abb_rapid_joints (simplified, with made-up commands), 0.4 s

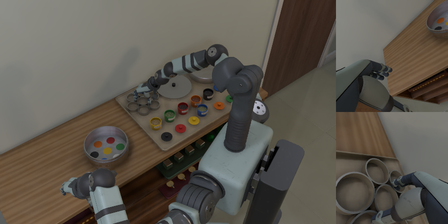R joints 110 39 36 80 21 0 -52, 625 -292 21, 0 1 -100, 99 16 0, 61, tips 13 4 106, 19 79 107, 5 76 105, -9 34 54. L joints 165 76 47 123 79 -5 -49, 421 350 241, -1 0 -100, -100 6 1, 81, tips 13 10 103, 18 -89 104, 3 -89 105, -11 -90 102. Torso joints 729. Base. Camera -144 723 1310, 36 -58 -73, -85 -53 0
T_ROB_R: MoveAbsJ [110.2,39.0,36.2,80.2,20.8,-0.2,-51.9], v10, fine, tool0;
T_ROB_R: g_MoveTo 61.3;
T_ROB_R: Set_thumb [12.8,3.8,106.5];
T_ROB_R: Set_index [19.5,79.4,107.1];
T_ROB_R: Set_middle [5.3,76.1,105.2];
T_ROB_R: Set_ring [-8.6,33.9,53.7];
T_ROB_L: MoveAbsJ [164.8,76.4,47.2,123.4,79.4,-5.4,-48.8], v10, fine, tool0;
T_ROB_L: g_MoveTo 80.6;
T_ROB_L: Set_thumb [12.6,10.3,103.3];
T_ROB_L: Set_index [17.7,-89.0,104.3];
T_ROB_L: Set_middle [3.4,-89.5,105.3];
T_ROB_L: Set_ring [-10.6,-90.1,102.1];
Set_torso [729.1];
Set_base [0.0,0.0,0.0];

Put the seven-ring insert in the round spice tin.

T_ROB_R: MoveAbsJ [113.6,39.4,35.8,81.2,22.2,-2.5,-52.7], v60, fine, tool0;
T_ROB_R: g_MoveTo 45.1;
T_ROB_R: Set_thumb [13.6,24.4,105.7];
T_ROB_R: Set_index [19.3,71.9,108.2];
T_ROB_R: Set_middle [5.3,62.6,103.7];
T_ROB_R: Set_ring [-8.6,33.9,51.0];
T_ROB_L: MoveAbsJ [164.9,76.5,47.3,123.5,79.6,-5.4,-48.8], v10, fine, tool0;
